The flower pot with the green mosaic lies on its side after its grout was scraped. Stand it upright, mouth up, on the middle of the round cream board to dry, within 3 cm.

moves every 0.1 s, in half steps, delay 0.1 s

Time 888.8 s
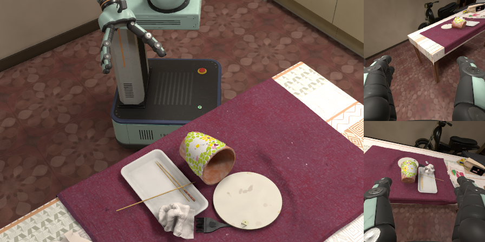C547 R451738538539549422416484448152t500408677i515590678m485590678e463638637 L593742712516537408402516490152t500592677i515409678m485409678e526649789

hold
R502502497502500501500
R509504492503500502500
R521508483509500504500
R533514473517498508500
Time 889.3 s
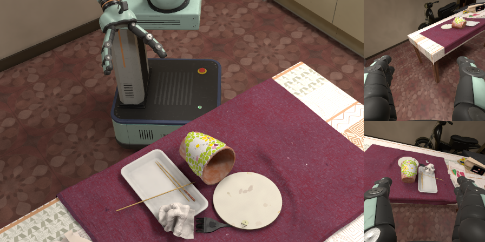C547 R452739537539551423416484447152t500408677i515590678m485590678e463638637 L593742712516537408402516490152t500592677i515409678m485409678e526649789

R542518464520498510500
R550522458523500513500
R551524456525500514500
R547520458523500513500
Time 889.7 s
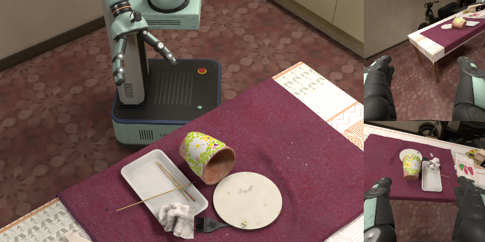C547 R463744528534566434418486444152t500408677i515590678m485590678e465638636 L593742712516537408402516490152t500592677i515409678m485409678e526649789

R544518463520500510500
R540518468518500509500
R536516470516500509500
R533516470516500509500
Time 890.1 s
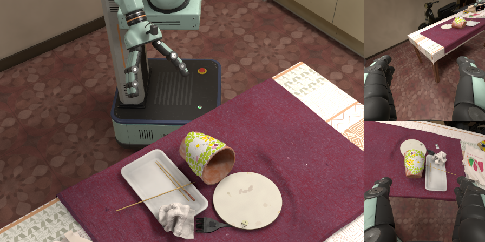C547 R471748521529577444420488442152t500408677i515590678m485590678e466640629 L593742712516537408402516490152t500592677i515409678m485409678e526649789

R533514470517500508500
R533516470517500508500
R535518471517498508500
R537518471516498509500
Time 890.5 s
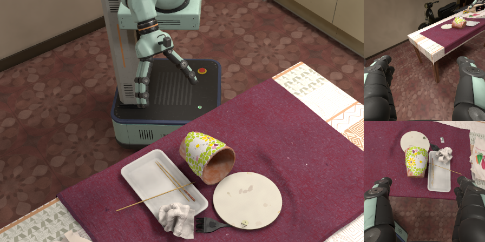C547 R478752515525585454421490440152t500408677i515590678m485590678e467643621 L593742712516537408402516490152t500592677i515409678m485409678e526649789

R540520468518500509500
R542522464520500510500
R547528458523500513500
R555534451526498515500
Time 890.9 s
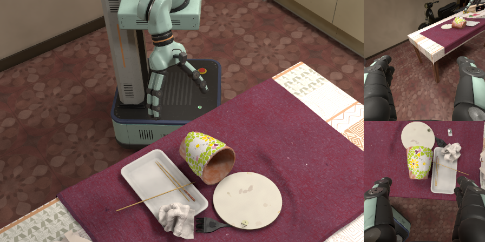C547 R487757508518593467422493438152t500408677i515590678m485590678e468650609 L593742712516537408402516490152t500592677i515409678m485409678e526649789

R556540450526498515500
R552542452526498515500
R547544458525500514500
R540546465523500513500
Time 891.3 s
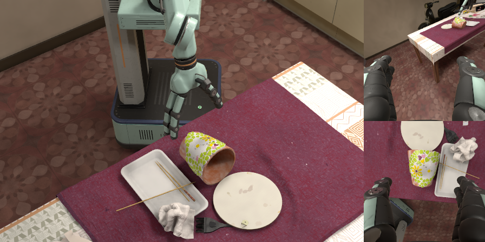C547 R498766499508599486423498436152t500408677i515590678m485590678e476665590 L593742712516537408402516489152t500592677i515409678m485409678e526649789

R531544473520498510500
R518534483512498507500
R508520493506500505500
R503508500
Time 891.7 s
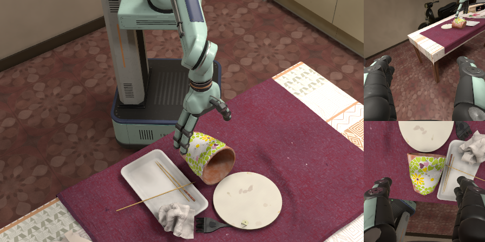C547 R502773495503600497424500436152t500408677i515590678m485590678e481677581 L594742711516537409402516490152t500592677i515409678m485409678e526649789

hold
hold
hold
hold
R500506500
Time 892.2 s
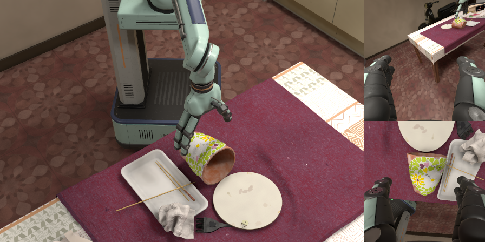C547 R503774495502600497423500436152t500408677i515590678m485590678e482678580 L593742712516537408402516490152t500592677i515409678m485409678e526649789

R498518499t500504500i500496500m500496500
R500536497t500505500i500495500m500495500
R501552498t500505500i500496500m500496500
R501568498t500504500i500496500m500496500e496526482
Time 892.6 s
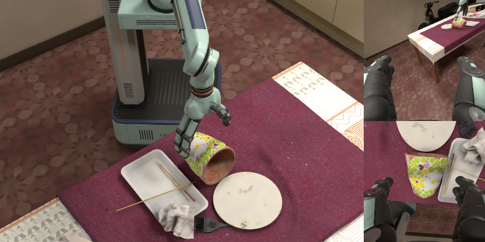C547 R503781495502600497424500436149t500413677i515585678m485585678e483681578 L593742712516537408402516490152t500592677i515409678m485409678e526649789

R501578498t500504500i500496500m500496500
R500572497i500496500m500496500
R501560498t500503500i500496500m500496500
R503540500t500503500i500496500m500496500
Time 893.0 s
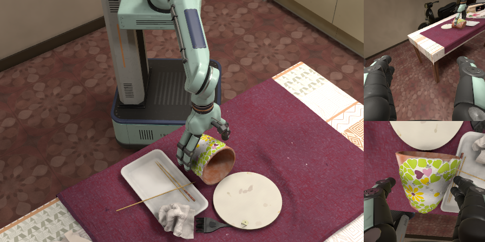C547 R503796494502600498423500436140t500418677i515580679m485580679e483687574 L593742712516537408402516490152t500592677i515409678m485409678e526649789

R500522500i500497499m500497499
R500510500t500503499i500497499m500497499
Rt500503500i500496500m500496500
Rt500503500i500495500m500495500
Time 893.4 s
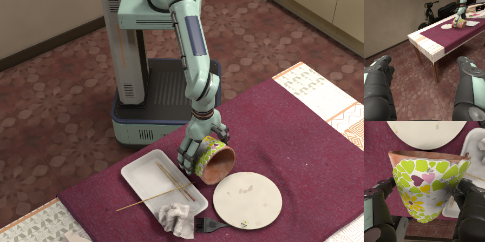C547 R503799494502600497423500436132t500421677i515576678m485576678e483689573 L593742712516537408402516490152t500592677i515409678m485409678e526649789

Rt500503500i500499500m500495500
Rt500504500m500495500
Rt500503500m500495500
Rt500503500m500495500
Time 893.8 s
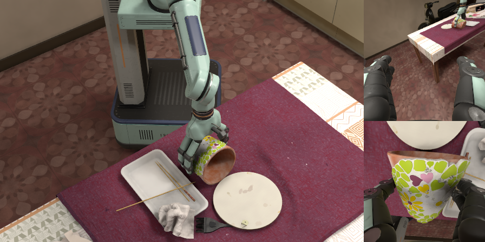C547 R503799494502600497423500436124t500426677i515575678m485570678e483689573 L593742712516537408402516490152t500592677i515409678m485409678e526649789

Rt500503500m500495500
Rt500503500m500499500
Rt500503499m500501500
Rm500501500
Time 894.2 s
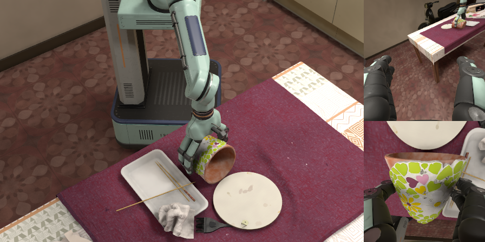C547 R503799494502600497423500436119t500430677i515575678m485568678e483689573 L593742712516537408402516490152t500592677i515409678m485409678e526649789

Rt500503500
hold
Rt500499500i500499500m500498500
Rt500510501i500489501m500489501
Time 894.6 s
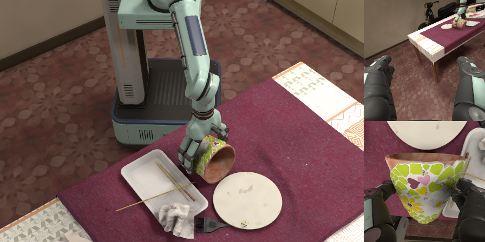C547 R503799494502600497423500436118t500432676i515575678m485569678e483689573 L593742712516537408402516490152t500592677i515409678m485409678e526649789

Rt500523501i500480502m500479501
Rt500533499i500475502m500473500
hold
Rt500533498i500475501m500473500
R500494500
R499484502
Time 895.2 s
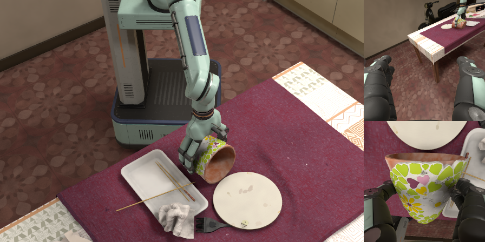C547 R503799494502600497423500436112t500434677i515570678m485566678e483689573 L593742712516537408402516490152t500592677i515409678m485409678e526649789

R500470500495502496500
R503456500486504492500
R506450495479504489500
R510452490473506487500
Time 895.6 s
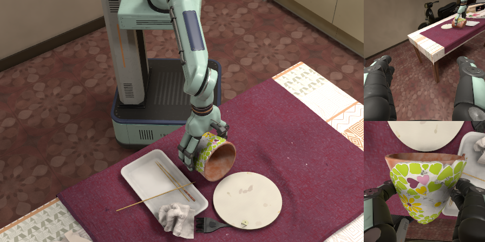C547 R504793494506599491422499437112t500434677i515570678m485566678e480681578 L593742711516537408402516490152t500592677i515409678m485409678e526649789

R515460484468508483500
R519468482466508482500
R521472479466508482500
R524476475466510482500
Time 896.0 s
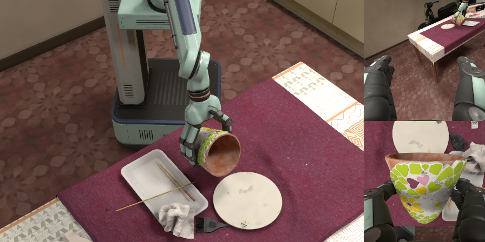C547 R508786489517593468419495442112t500434677i515570678m485566678e476671584 L593742712516537408402516490152t500592677i515409678m485409678e526649789

R526482472468508483500
R529486472468508483500
R529490472466508482500
R529490472466508482500
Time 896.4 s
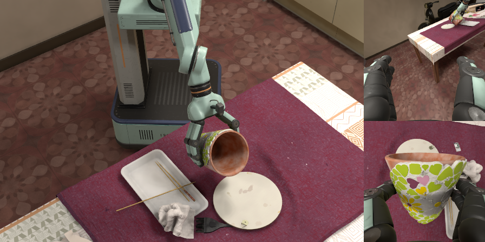C547 R513783484524582449415493448112t500434677i515570678m485566678e474670585 L593742712516537408402516490152t500592677i515409678m485409678e526649789

R527494471466508482500
R529496472466508482500
R530498470466508482500
R530500470466508482500e488550466
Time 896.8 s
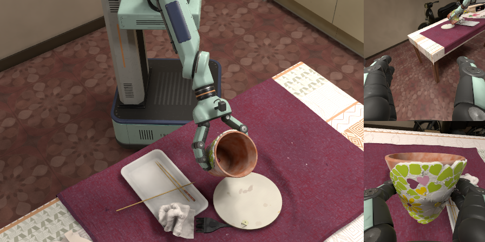C547 R520782476531561427410493456112t500434677i515570678m485566678e468676580 L593742711516537408402516490152t500592677i515409678m485409678e526649789

R530504470466508482500e494558462
R530506470466506482500e497568458
R532508469466506482500
R532510469466508482500
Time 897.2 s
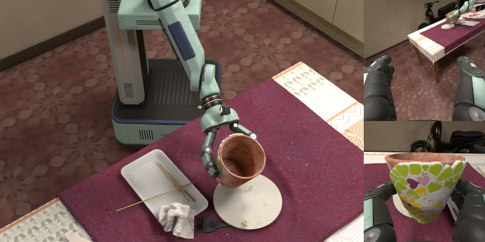C547 R526782469533537413407495463112t500434677i515570678m485566678e467690572 L594742712516537408402516490152t500592677i515409678m485409678e526649789

R529512472468508483500
R527514475473506487500
R520516480480504490500
R515514487488502493500
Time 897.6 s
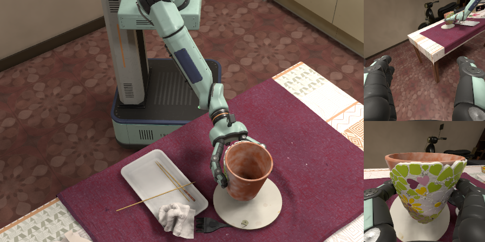C547 R531785464531517406405499468112t500434677i515570678m485566678e468704566 L593742711516537409402516490152t500592677i515409678m485409678e526649789

R508510493
R504502498
hold
R499498502500500500500
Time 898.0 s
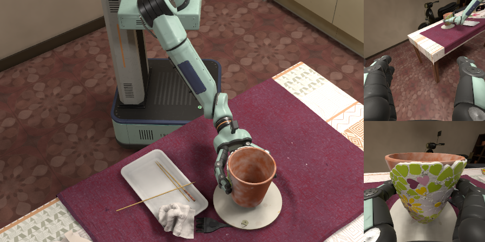C547 R534787461531511405405500469112t500434677i515570678m485566678e469711564 L593742711516537408402516490152t500592677i515409678m485409678e526649789

hold
hold
R500500500
R500504500501500498500
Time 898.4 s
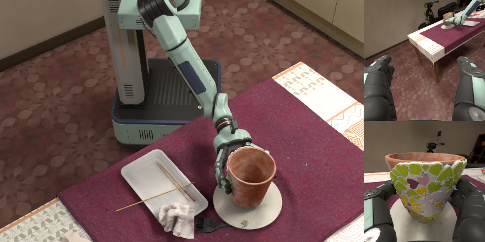C547 R534788461531510405405500469112t500434677i515570678m485566678e469711564 L593742711516537408402516490152t500592677i515409678m485409678e526649789

R500512500501500496500
R500516500502502494500
R499518502
R500512503501500498500
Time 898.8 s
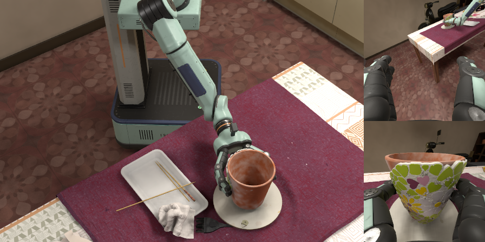C547 R534790461530511405405503470112t500434677i515570678m485566678e469714563 L593742711516537408402516490152t500592677i515409678m485409678e526649789

R500510503
R500506500
hold
hold
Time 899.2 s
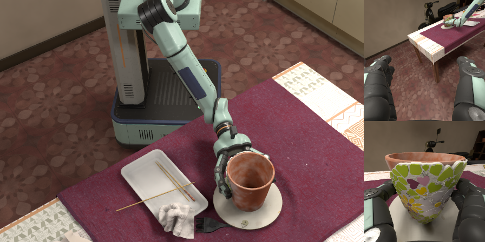C547 R534793461531510405405504470112t500434677i515570678m485566678e469716563 L593742712516537408402516490152t500592677i515409678m485409678e526649789

R499502502500500500500t500525499i500481501m500479500
R499504502t500508501i500494501m500493501
Rt500499500i500501500m500501500
hold
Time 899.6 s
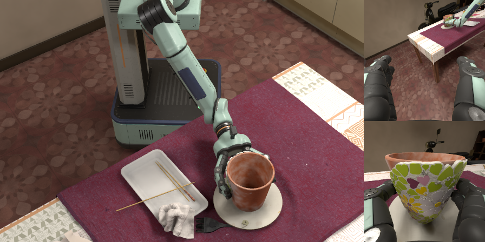C547 R534793461531510405405504470113t500433677i515571678m485566678e469717562 L593742712516537408402516490152t500592677i515409678m485409678e526649789

Ri500501500m500501500
Rt500499500
R497498508t500497500i500503500m500503500
R494496518t500491500i500507500m500507500
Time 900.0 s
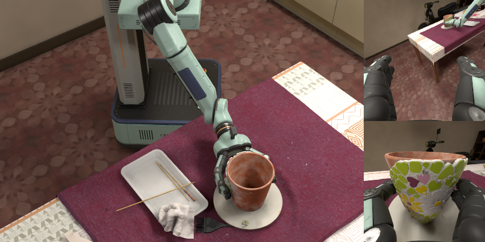C547 R534794462531510405405504470116t500431677i515572678m485568678e469717562 L593742712516537408402516490152t500592677i515409678m485409678e526649789

R489492534t500489500i500510500m500510500
R485488552t500489500i500511500m500511500
R479482570t500492500i500510500m500511500
R474474581t500490500i500507500m500511500
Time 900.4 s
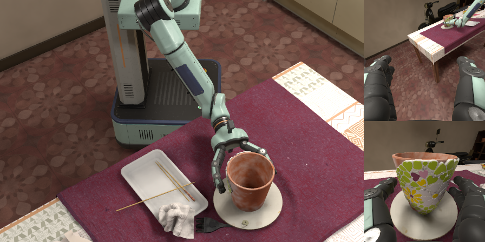C547 R532792468531511405405504470138t500420677i515583678m485578678e466713563 L593742712516537408402516490152t500592677i515409678m485409678e526649789

R474464583t500495501i500504500m500508500
R475456579t500494500
R479456564
R485462549
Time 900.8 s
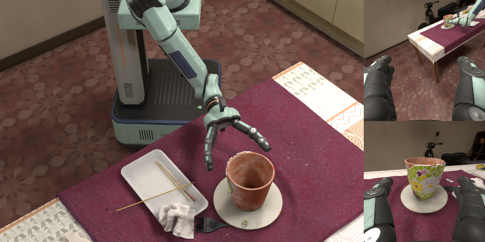C547 R526785485530511405405504470152t500411677i515591678m485590678e460702567 L593742712516537408402515490152t500592677i515409678m485409678e526649789

R490472533
R495482519
R498490509
hold
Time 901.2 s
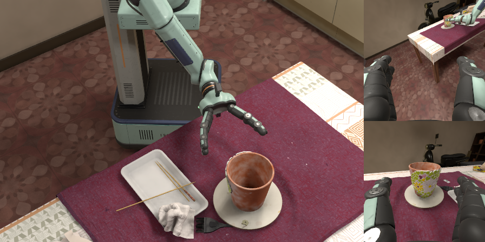C547 R523779493531511405405504470152t500408677i515591678m485590678e458695570 L593742712516537408402516490152t500592677i515409678m485409678e526649789

hold
hold
hold
hold
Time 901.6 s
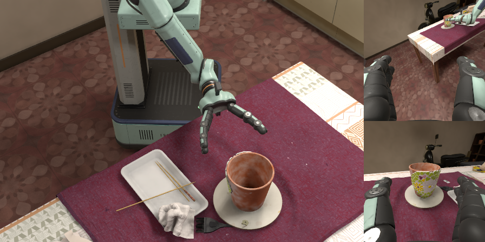C547 R523779493531510405405504470152t500408677i515591678m485590678e458695570 L593742712516537408402516490152t500592677i515409678m485409678e526649789

hold
hold
hold
hold
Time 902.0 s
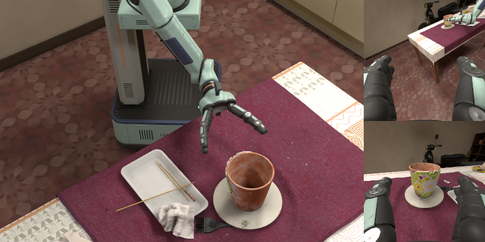C547 R524779493531510405405504470152t500408677i515591678m485590678e458695570 L593742712516537408402516490152t500592677i515409678m485409678e526649789

done
